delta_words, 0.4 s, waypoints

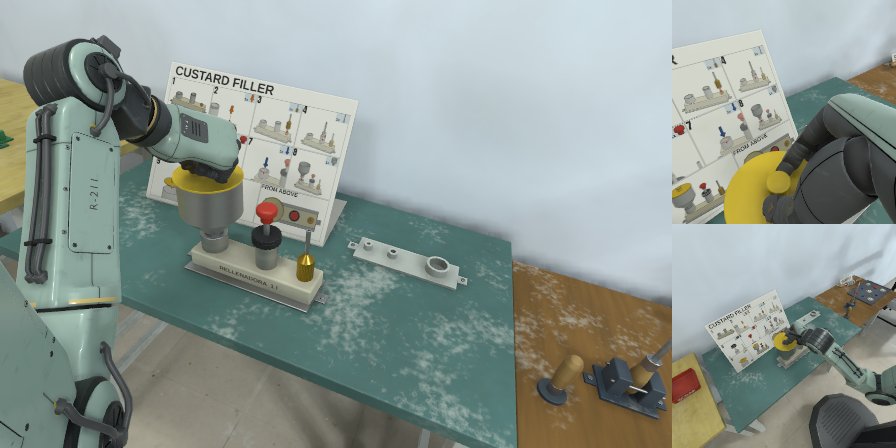R -182 324 584, -18 82 54, 96 2 29, 10, tips 20 36 148, 21 76 150, 8 54 76, -13 51 67. Camera 545, 7 58 81, 99 -11 0

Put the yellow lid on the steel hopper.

R right 2 up 29 near 5 tipright 1 open 11t500493500i499508500m500498506r500498506
